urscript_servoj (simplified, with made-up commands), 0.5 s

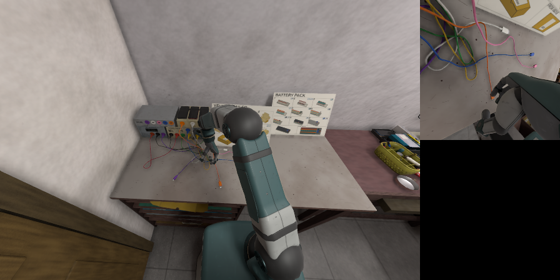R joints -24 42 90 78 75, 442 209 97, -72 32 -62, 20 -75 -62, 22, tips 17 21 106, 17 73 107, 6 44 74. Torso joints 625. Base. Camera 20 176 757, 68 3 -74, 4 -100 0
servoj([-0.4152, 0.7403, 1.5670, 1.3530, 1.3100])
rq_move(196)
set_thumb([0.017, 0.021, 0.106])
set_index([0.017, 0.073, 0.107])
set_middle([0.006, 0.044, 0.074])
set_torso([0.625])
set_base([0.000, 0.000, 0.0000])

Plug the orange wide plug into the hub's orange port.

servoj([-0.3528, 0.8664, 1.5847, 1.5451, 1.8786])
rq_move(197)
set_index([0.016, 0.073, 0.107])
set_middle([0.006, 0.044, 0.075])
set_base([0.000, 0.000, 0.0001])
